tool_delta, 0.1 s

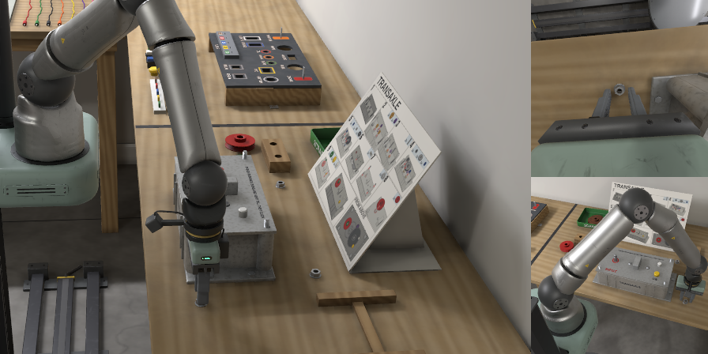R -62 930 1342, 0 100 0, -17 0 99, 31. Camera 957, 3 46 89, 100 -6 0

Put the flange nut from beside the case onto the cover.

R500500509500500500500
